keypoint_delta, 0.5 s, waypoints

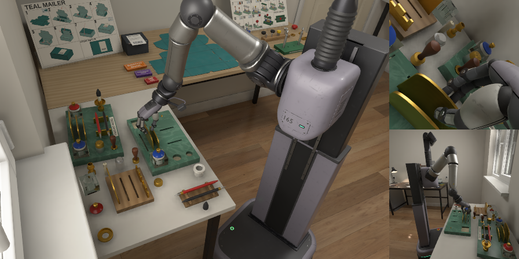R -123 771 886, -1 100 2, -89 0 -46, 13, tips 12 26 105, 20 52 105, 5 52 105, -8 34 55. Base. Camera 854, 4 65 76, 100 -6 0

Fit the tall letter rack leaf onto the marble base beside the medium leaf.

R500414501505500502497500498t500500500i500501500m500502500r500500500 B500500500
